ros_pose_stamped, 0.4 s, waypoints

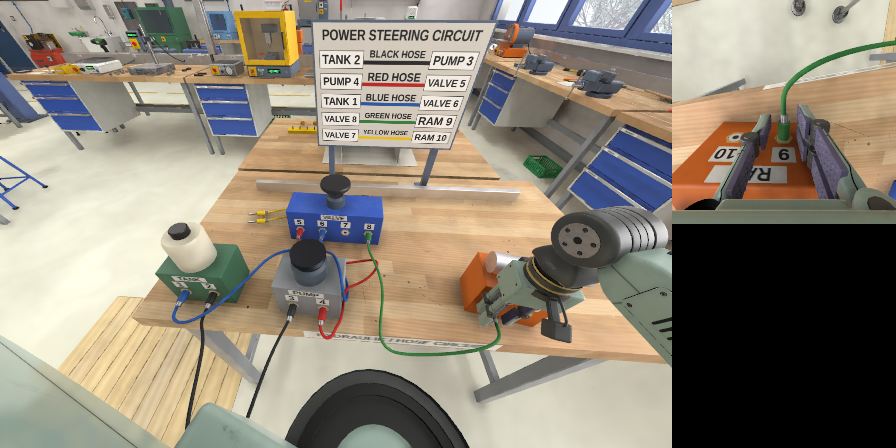R 535 -194 57, 5 1 -100, -14 99 1, 32. Base. Head 22 44. Camera 232 31 500, 67 27 -69, 38 -93 0
pose: {position: {x: 0.5348, y: -0.1944, z: 0.0574}, orientation: {x: -0.068, y: 0.997, z: 0.004, w: 0.027}}
gripper: {position: 0.0325}
base: {forward: 0.0000, left: 0.0000, turn_left: 0.000}
head: {pan: 0.385, tilt: 0.768}

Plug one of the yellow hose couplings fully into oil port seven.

pose: {position: {x: 0.5290, y: -0.1804, z: 0.1189}, orientation: {x: -0.067, y: 0.997, z: 0.001, w: 0.027}}
head: {pan: 0.377, tilt: 0.768}
